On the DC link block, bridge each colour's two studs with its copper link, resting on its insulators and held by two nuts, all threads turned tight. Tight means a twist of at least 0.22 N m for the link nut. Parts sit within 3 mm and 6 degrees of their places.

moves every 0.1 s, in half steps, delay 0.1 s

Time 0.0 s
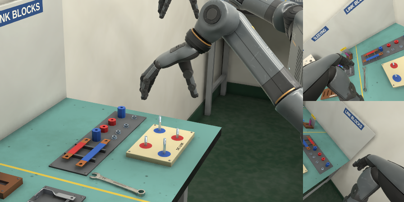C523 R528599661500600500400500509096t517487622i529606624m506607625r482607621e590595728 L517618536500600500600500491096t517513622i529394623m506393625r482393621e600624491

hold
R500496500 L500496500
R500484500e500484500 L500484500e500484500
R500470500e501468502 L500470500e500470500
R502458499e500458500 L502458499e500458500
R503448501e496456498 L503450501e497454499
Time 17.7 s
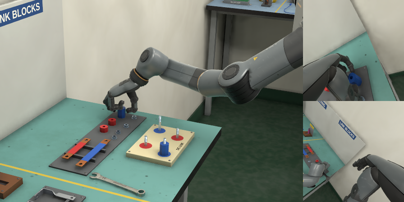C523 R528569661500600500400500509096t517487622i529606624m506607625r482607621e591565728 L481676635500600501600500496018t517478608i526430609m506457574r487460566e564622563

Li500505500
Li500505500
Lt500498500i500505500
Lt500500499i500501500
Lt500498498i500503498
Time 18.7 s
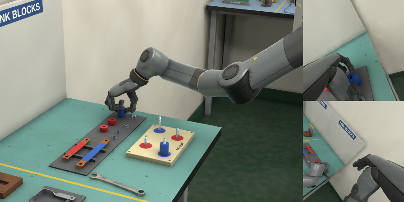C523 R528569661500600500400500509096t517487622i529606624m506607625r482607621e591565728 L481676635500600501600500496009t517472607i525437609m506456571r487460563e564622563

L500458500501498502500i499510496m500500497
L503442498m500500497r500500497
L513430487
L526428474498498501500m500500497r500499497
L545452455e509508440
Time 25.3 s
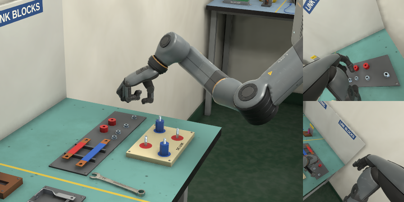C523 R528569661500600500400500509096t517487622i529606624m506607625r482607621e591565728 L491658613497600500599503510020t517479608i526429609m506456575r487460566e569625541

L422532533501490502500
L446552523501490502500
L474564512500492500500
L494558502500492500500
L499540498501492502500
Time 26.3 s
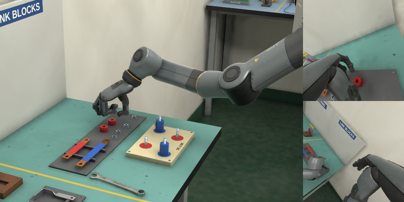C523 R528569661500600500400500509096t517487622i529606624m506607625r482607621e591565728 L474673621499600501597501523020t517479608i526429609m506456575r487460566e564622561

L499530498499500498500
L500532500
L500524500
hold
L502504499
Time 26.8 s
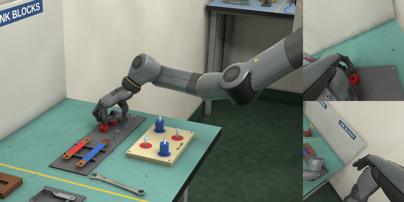C523 R528569661500600500400500509096t517487622i529606624m506607625r482607621e591565728 L474679621499600500597501523020t517479608i526429609m506456575r487460566e565623563

Le497496495
L500500500
hold
Lt501497499i500502500
Lt501495499i500505500
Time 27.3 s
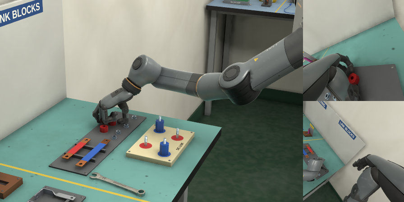C523 R528569661500600500400500509096t517487622i529606624m506607625r482607621e591565728 L474680620499600500597501523020t517479608i526429609m506456575r487460566e564623562

Lt500495500
Li500505500
Li500505500
Lt500499500i499505500
Lt500498500i499505500
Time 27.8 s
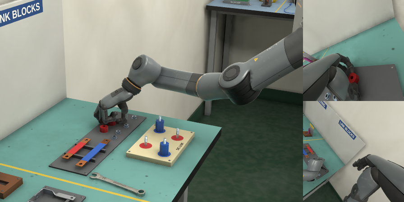C523 R528569661500600500400500509096t517487622i529606624m506607625r482607621e591565728 L474680621499600500597501523012t517474608i526435609m506456575r487460566e564623562

Lt500500499i500501499
Lt501496498i500503498m500500498r500500498
Lt501492497i499506496m500500497r500500497
L500498500i499507496
L500488500500502500500t501491497i499509496m500500497r500500497
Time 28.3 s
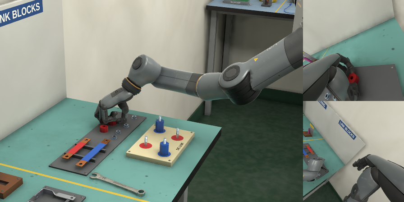C523 R528569661500600500400500509096t517487622i529606624m506607625r482607621e591565728 L474680621499600500597501523009t517472607i525437608m506456573r487460564e564623562

L502476499m500500497r500500497
L502458496501502502500m500500497
L505444490m500500497r500500497
L520444468500502500500
L537456443m500500497r500499497
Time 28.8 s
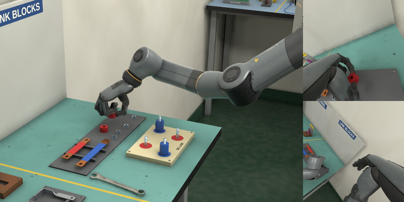C523 R528569661500600499400500509096t517487622i529606624m506607625r482607621e591565728 L475671620498600501598501521009t517472607i525437609m506456569r487460561e564622558

L548476427498502501500
L551492420m500500497r500499498e537518410
L553502416e542512409
L553502416499502498500
L554502418m500499498r500499499
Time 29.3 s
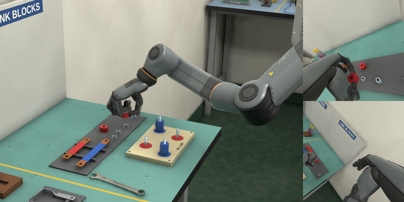C523 R528569661500600499400500509096t517487622i529606624m506607625r482607621e591565728 L487665601497600500598503520009t517472607i525437609m506456565r487458557e572626536

L551502420500502500500
L545504429
L537506443500502500500
L524508463
L513512480499502498500
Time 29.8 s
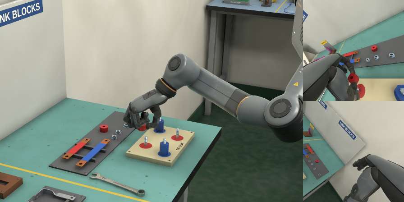C523 R529569661500600500400500509096t517487622i529606624m506607625r482607621e591565728 L501666580497600501598503518009t517472607i525437609m506455563r486457556e588627516

L506508491
hold
L500500500
hold
hold
L501504502499500503500
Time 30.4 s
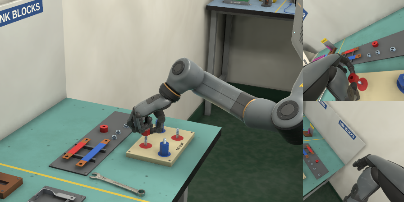C523 R528569661500600500400500509096t517487622i529606624m506607625r482607621e591565728 L502667579497600500599503517009t517472607i525437609m506455563r486457556e589627515

L502508503500500504500
L504512502
L501512502
L500512500
L500512500
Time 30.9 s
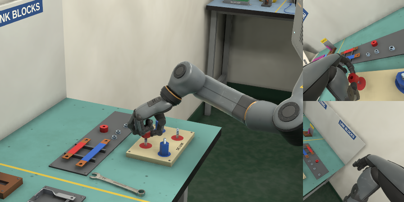C523 R528569661500600500400500509096t517487622i529606624m506607625r482607621e591565728 L502670579495600500598505517009t517472607i525437609m506455563r486457556e590628515

L500510500
L500510500
L500510500
L500512500
L500512500e499498498
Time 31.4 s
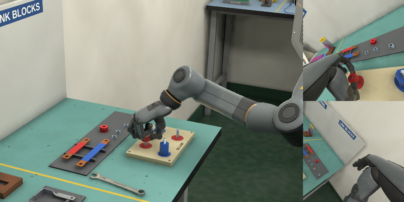C523 R528569661500600500400500509096t517487622i529606624m506607625r482607621e591565728 L502673579495600500598504517009t517472607i525437609m506455563r486457556e591628516

L500512500
L500510500t502493498i499510495
L500510500
L502510499
L502512499
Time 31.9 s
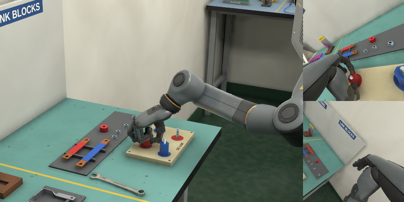C523 R528569661500600500400500509096t517487622i529606624m506607625r482607621e591565728 L502676579495600500598504517009t517472607i525437609m506455563r486457556e591629516

L500508500
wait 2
Lt501495499i500506497
Lt500499500i500501500
Lt500501500i500499500
Lt500502500i500498500
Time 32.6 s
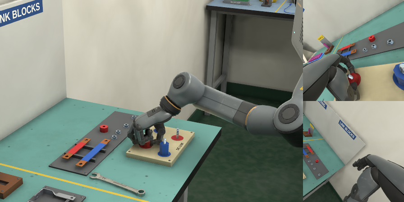C523 R528569661500600500400500509096t517487622i529606624m506607625r482607621e591565728 L502677579495600500598504517010t517472607i525437609m506455563r486457556e591629516

Lt500503500i500498499
Lt500503501i500498500
Lt500506500i500494500m500501503r500501503
Lt500504500m500502507r500502506
Lm500501508r500502508
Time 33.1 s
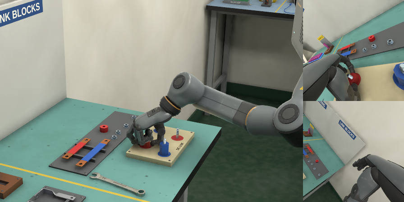C523 R528569661500600500400500509096t517487622i529606624m506607625r482607621e591565728 L502677579495600500598504517017t517478608i526432609m506455564r487458558e591629516

Lm500501507r500501506
L500496500m500500505r500500504
L500484500
L498468501498504501500m500499502r500500502
L493450507500518500500
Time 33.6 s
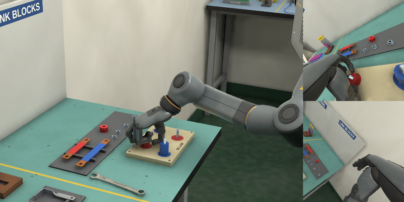C523 R528569661500600500400500509096t517487622i529606624m506607625r482607621e591565728 L502676579495600500598505517019t517479608i526429609m506457573r487459565e591629516

L480446517500530500500
L459458536499534498500
L442474551499534498500
L433488559501534497500
L432498560501532497500e439476546
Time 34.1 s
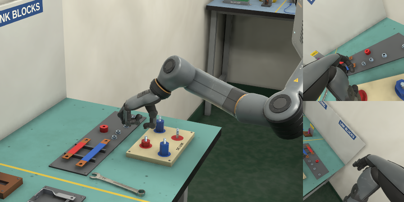C523 R529569661500600500400500509096t517487622i529606624m506607625r482607621e591565728 L494665586496600500600504492020t517479608i526429609m506456575r487460567e583623517

L432500560500532500500
L432500557500534500500
L432504557500534500500
L437512554500534500500
L453530542500534500500
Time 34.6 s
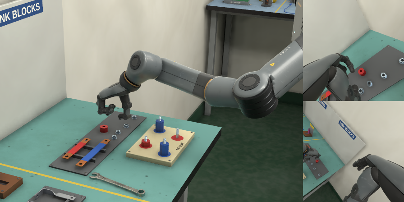C523 R529569661500600500400500509096t517487622i529606624m506607625r482607621e591565728 L474665604499600500591501458020t517479608i526429609m506456575r487460567e564615535

L471540525500534500500
L488538510500532500500
L497526499500526500500
L502512499501514502500
hold
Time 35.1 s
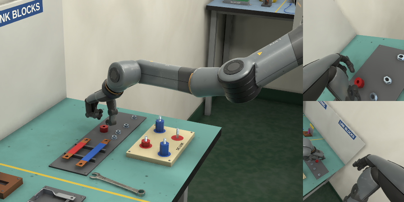C523 R528569661500600500400500509096t517487622i529606624m506607625r482607621e591565728 L468674609500600500575500434020t517479608i526429609m506456575r487460567e560613543

hold
L499516498499502498500
L499530498499504498500
L500530500
L503522501
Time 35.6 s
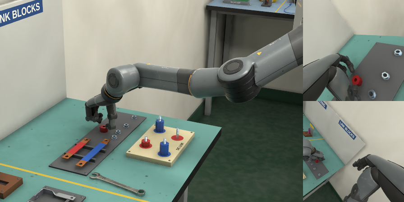C523 R528569661500600500400500509096t517487622i529606624m506607625r482607621e591565728 L468677609500600500574500432020t517479608i526429609m506456575r487460567e560613544

L502514499
hold
hold
hold
Lt501495500i500505500
hold
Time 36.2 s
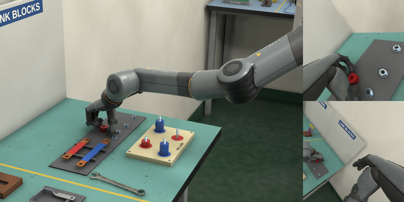C523 R528569661500600500400500509096t517487622i529606624m506607625r482607621e591565728 L468680609500600500573500432020t517479608i526429609m506456575r487460567e560614545

Li499505500
Li500505500
Lt500498500i500505500
Li500505500
Lt500500499i500501499
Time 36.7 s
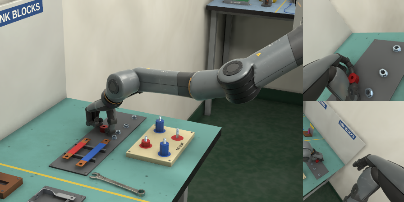C523 R528569661500600500400500509096t517487622i529606624m506607625r482607621e591565728 L468680609500600500573500432011t517474608i525437609m506456575r487460567e560614545

Lt501497498i500504497m500500498r500500498
Lt501493497i500506496m500500497r500500497
Lt501492497i500507496
L500494500500496500500t500492498i499509497m500500497r500500497
L500482500500490500500t501492498m500500497r500500497
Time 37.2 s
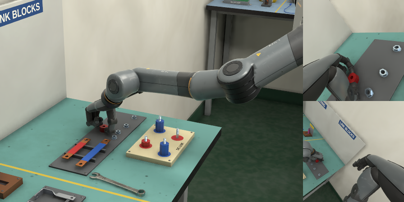C523 R528569661500600500400500509096t517487622i529606624m506607625r482607621e591565728 L468680609500600500574500432009t517472607i525437608m506456572r487460564e560614545

L502466499500486500500i499510496m500500497
L504448500500484500500m500500497r500500497
L523444495500484500500
L551450487500484500500m500500497r500500497e522502434
L576466478502484499500
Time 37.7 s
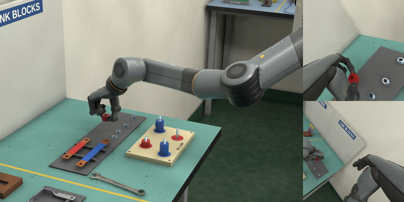C523 R528569661500600499400500509096t517487622i529606623m506607625r482607621e591565728 L472669608500600500582500443009t517472608i525438609m506456567r487459560e562614539

L588484475502484499500m500500497r500499498
L592498473500484500500
L593502474500484500500
L594502476500484500500m500499499r500499499
L595502475502484499500
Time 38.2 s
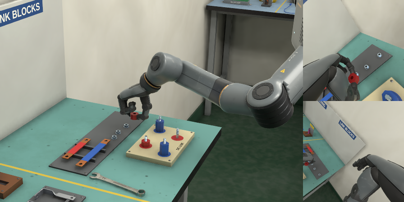C523 R528569661500600499400500509096t517487622i529606624m506607625r482607621e591565728 L497665600498600501591502459009t517472608i525438609m506456564r487458557e578620518

L595502475501484497500e556510455
L594502473499484498500e557506459
L587504476499484498500e555508467
L573506480499484498500e549510476
L552510486499484498500e536512486
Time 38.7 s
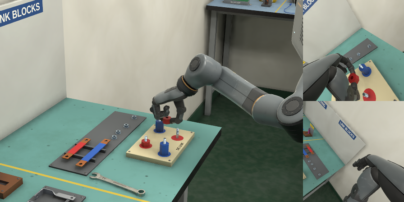C523 R529569661500600500400500509096t517487622i529606624m506607625r482607621e591565728 L521666593497600501597503474009t517472608i525438609m506455564r487458557e593623508

L532514491500484500500e524514497
L517512496500488500500
hold
L502502499499498498500
hold
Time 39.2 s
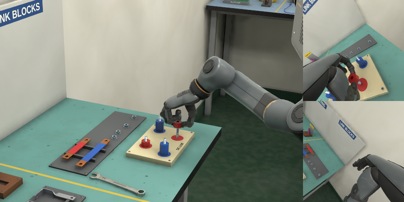C523 R528569661500600500400500509096t517487622i529606624m506607625r482607621e591565728 L525668592497600501598503483009t517472608i525438609m506455564r487458557e597625508

hold
L501502502
L503504501501500502500
L503508501
L502510499499500503500
L500510500
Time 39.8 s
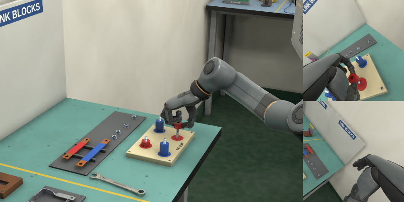C523 R528569661500600500400500509096t517487622i529606624m506607625r482607621e591565728 L526669592497600501598503483009t517472608i525438609m506455564r487458557e598626508

L500510500
L500512500
L500512500
L500512500
L500512500
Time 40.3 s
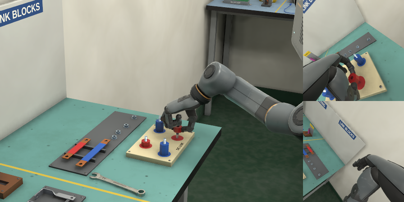C523 R528569661500600500400500509096t517487622i529606624m506607625r482607621e591565728 L525672592496600501598504483009t517472608i525438609m506455564r487458557e598627509

L500512500
L502510499
L502510499
L500512500
L500512500
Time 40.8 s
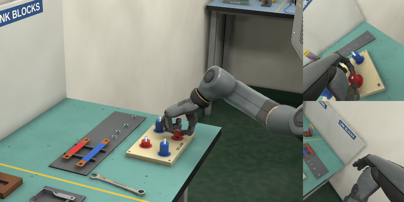C523 R528569661500600500400500509096t517487622i529606624m506607625r482607621e591565728 L525675592496600501598504483009t517472608i525438609m506455564r487458557e599627509

L500510500
L500508500
hold
hold
L500500500t502494498i500508496
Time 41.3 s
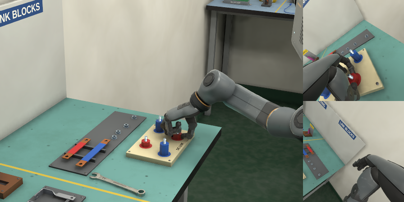C523 R528569661500600500400500509096t517487622i529606624m506607625r482607621e591565728 L525677592496600501598504483009t517472608i525438609m506455564r487458557e600628510

Lt501498499i500503498
Lt500501500i500499500
hold
Lt500503500i500498500
Lt500503500i500498500
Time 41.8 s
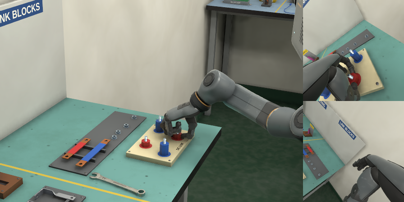C523 R528569661500600500400500509096t517487622i529606624m506607625r482607621e591565728 L525677592496600501598504483012t517474608i526436610m506455564r487458557e600628510

Lt500506500i501494500m500500501r500500501
Li501493500m500501505r500501505
Lt500502500m500500506
Li500498499m500500506r500501505
Lm500500506r500501505
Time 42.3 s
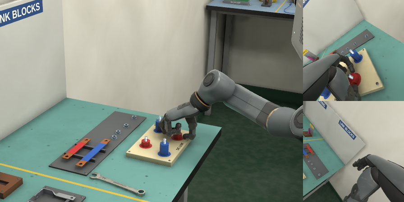C523 R528569661500600500400500509096t517487622i529606624m506607625r482607621e591565728 L525677592496600501598504483020t517479608i526429609m506455569r487459561e600628510

L500488500m500501505r500501505
L500472500
L491452496
L477440493m500500501e473476491
L448452488e462472496
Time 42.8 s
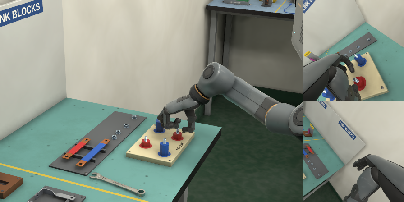C523 R529569661500600500400500509096t517487622i529606624m506607625r482607621e591565728 L524670592496600501598504483019t517478608i526429609m506456574r487460567e599627509

L419474480501502497500e458476505
L401490475e458482512
L398496474e456484516
L401498475
L401498475500502500500
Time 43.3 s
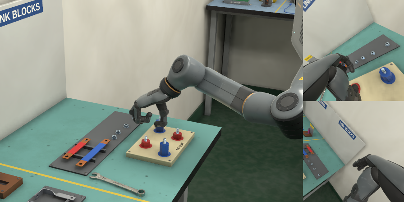C523 R528569661500600500400500509096t517487622i529606624m506607625r482607621e591565728 L499665585498600501598502482019t517478608i526429609m506456575r487460567e585620512

L401498475
L398500474
L398500474
L401500475500502500500
L401500475
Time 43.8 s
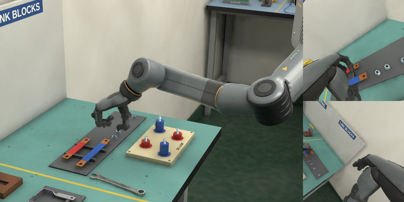C523 R528569661500600500400500509096t517487622i529606624m506607625r482607621e591565728 L474665579499600501598501480019t517478608i526429609m506456575r487460567e574617519

L401502475
L418514479498500501500
L438528485
L463534490498502501500
L485532495
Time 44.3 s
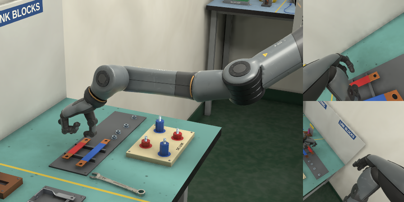C523 R528569661500600500400500509096t517487622i529606624m506607625r482607621e591565728 L453668574500600501598500479019t517478608i526429609m506456575r487460567e561611535

L499520498
L502508499
hold
hold
L501516502t500498500i500502500
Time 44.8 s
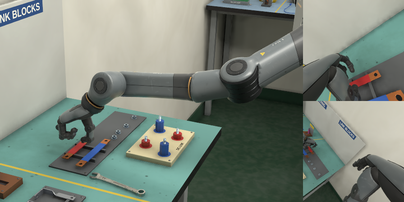C523 R528569661500600500400500509096t517487622i529606624m506607625r482607621e591565728 L452672574500600501598500478019t517478608i526429609m506456575r487460567e560611539

L500530500t500499500i500501500
L500532500t501496499i500503499m500500499r500500499
L500522500t500497500i500503500m500500501r500500501
L500512500t500498499m500500499r500500499
Lt500500501i500501501m500500501r500500501
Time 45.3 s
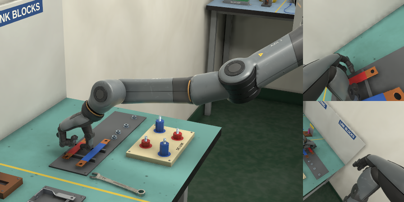C523 R528569661500600500400500509096t517487622i529606624m506607625r482607621e591565728 L451678574500600501598500478014t517475607i526432608m506456575r487460567e560613542

Lt500501500i500501500m500500499r500500499
Lt501496499i500505498m500500498r500500498
Lt500496500i500503500m500500501r500500501
Li500504501m500500501r500500501
Lt500497501i500503502
Lt500503500i500504500
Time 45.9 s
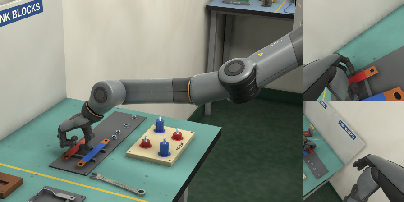C523 R528569661500600500400500509096t517487622i529606624m506607625r482607621e591565728 L451678574500600501598500478009t518472607i526436608m506456575r487460567e560613542

Li500505500
Lt500500499i500502499
Lt500496499i500503498m500500498r500500498
Lm500500497r500500497
Lt500496499i500503498
